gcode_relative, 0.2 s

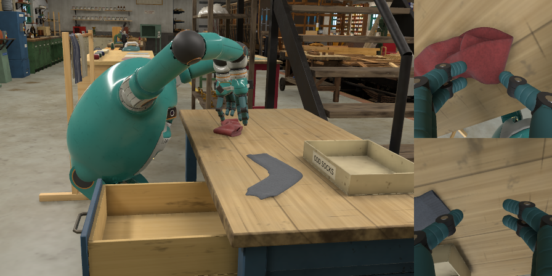R 448 -155 929, 16 4 -99, -11 99 3, 51, tips 0 -35 145, 12 33 146, -12 33 146. L 371 40 901, 8 18 -98, -40 -90 -19, 41, tips 0 30 145, 12 -28 147, -12 -28 146. Base. Camera 484 -1645 1240, -11 96 -25, 99 12 2

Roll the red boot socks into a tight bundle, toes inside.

T1 G91 G1 X0.0 Y0.0 Z0.0 A0.0 B0.0 C0.0 S50.7
T2 G91 G1 X-0.1 Y-2.6 Z0.1 A0.3 B0.2 C-3.7 S41.0
